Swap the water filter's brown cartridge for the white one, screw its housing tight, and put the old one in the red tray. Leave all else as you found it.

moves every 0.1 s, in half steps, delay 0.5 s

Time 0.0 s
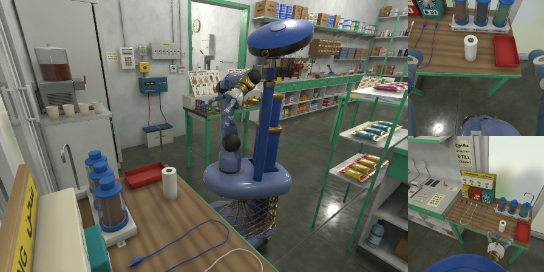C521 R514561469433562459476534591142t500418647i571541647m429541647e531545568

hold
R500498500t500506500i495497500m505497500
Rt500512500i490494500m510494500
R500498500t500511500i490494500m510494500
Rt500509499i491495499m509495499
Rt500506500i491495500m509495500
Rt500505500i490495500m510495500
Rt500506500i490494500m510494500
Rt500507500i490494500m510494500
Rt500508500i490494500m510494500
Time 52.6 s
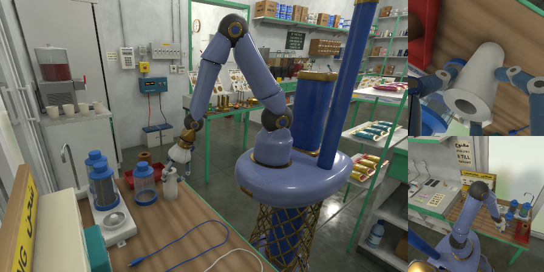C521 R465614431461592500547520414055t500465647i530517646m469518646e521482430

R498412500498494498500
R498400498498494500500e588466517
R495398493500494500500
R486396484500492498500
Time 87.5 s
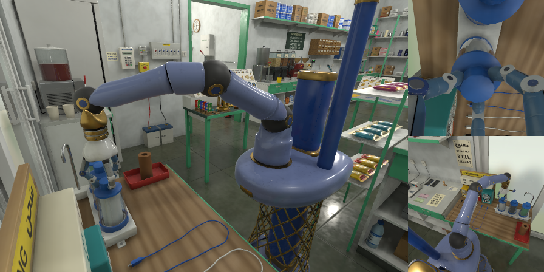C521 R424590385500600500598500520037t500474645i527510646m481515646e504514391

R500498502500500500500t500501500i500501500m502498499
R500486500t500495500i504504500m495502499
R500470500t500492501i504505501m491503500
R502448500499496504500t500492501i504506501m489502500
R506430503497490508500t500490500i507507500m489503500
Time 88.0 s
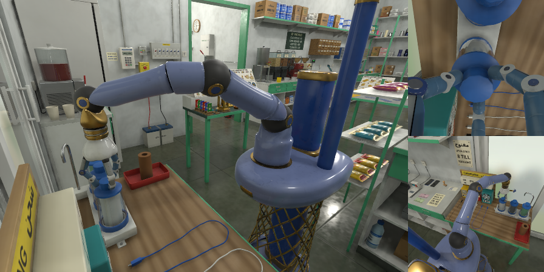C521 R424590386500600500598500519042t500471646i529510646m478518647e504513392

R523424507496482512500t500486501i511509500m488505501
R548432515496478516500t500483500i514510499m486507500
R572450523497476518500t500482500i515510500m485508500
R588470531499476518500t500486500i513508500m486508500
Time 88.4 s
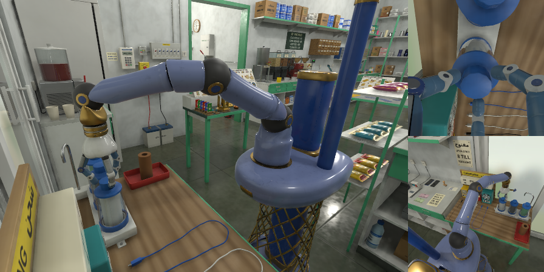C521 R424585386500600500598500519053t500465646i532515647m472519646e505511392

R590482533500478516500
R589486529500480514500
R572490523501484510500
R550494517501488506500
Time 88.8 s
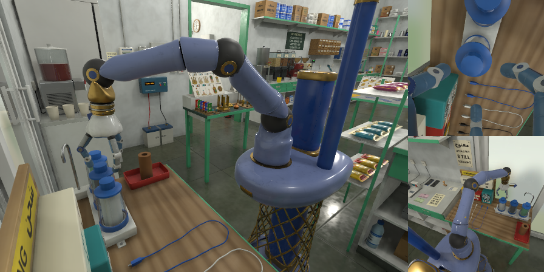C521 R431570388489599496594512532085t500448647i544525647m457525647e521492395

R527496510502494502500
R512498504
hold
hold
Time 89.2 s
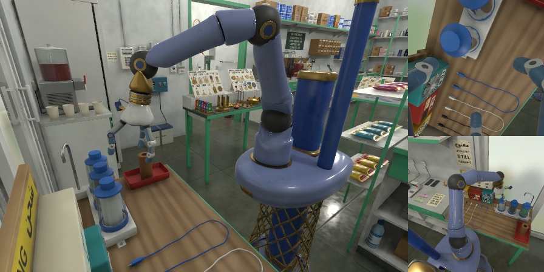C521 R450566394477597492585524547109t500437647i554531647m446531647e542477405

hold
hold
hold
R498500500
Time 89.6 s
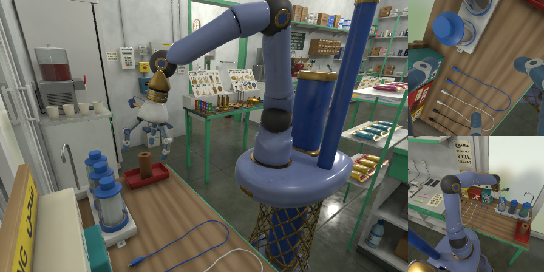C521 R455566396475597492583525550110t500437647i554531647m446532647e546475408

hold
hold
hold
hold
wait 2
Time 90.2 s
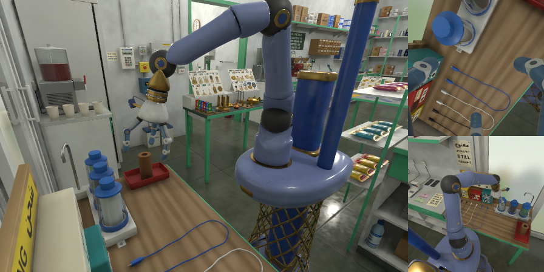C521 R455566396476597492583525550110t500437647i554531647m446532647e545475408

hold
hold
hold
hold
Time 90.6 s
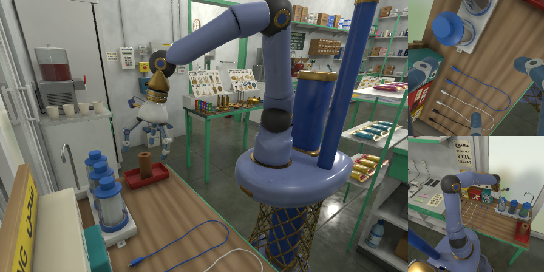C521 R455566396476597492583525550110t500437647i554531647m446532647e545475408

hold
hold
hold
hold
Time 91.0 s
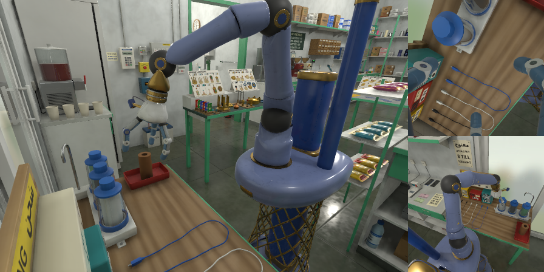C521 R455566396476597492583525550110t500437647i554531647m446532647e545475408

done
